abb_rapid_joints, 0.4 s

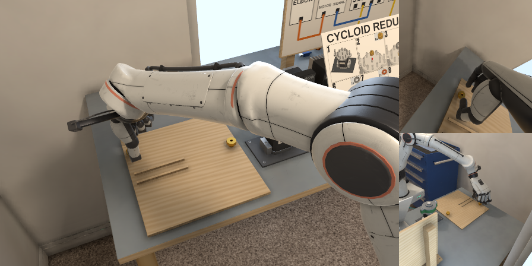R joints -18 23 87 -40 46 35, 745 173 38, 1 0 -100, 98 -20 1, 22, tips 24 36 155, 24 97 157, 9 62 105, -14 57 94, -31 56 84. Torso joints 300. Camera 107 315 635, 65 -35 -67, -53 -85 -7
MoveAbsJ [-18.1,23.1,86.8,-40.3,46.1,34.7], vmax, fine, tool0;
g_MoveTo 21.6;
Set_thumb [23.6,36.3,154.8];
Set_index [23.7,96.8,156.8];
Set_middle [9.2,61.6,105.0];
Set_ring [-14.1,57.1,94.0];
Set_little [-30.7,55.5,84.3];
Set_torso [300.3];

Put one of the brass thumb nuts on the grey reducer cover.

MoveAbsJ [-18.0,23.4,87.5,-40.4,44.9,35.6], vmax, fine, tool0;
g_MoveTo 9.9;
Set_thumb [24.7,46.8,151.8];
Set_index [25.9,86.2,152.8];
Set_middle [9.2,61.6,102.0];
Set_ring [-14.1,57.1,91.0];
Set_little [-29.7,55.6,82.3];
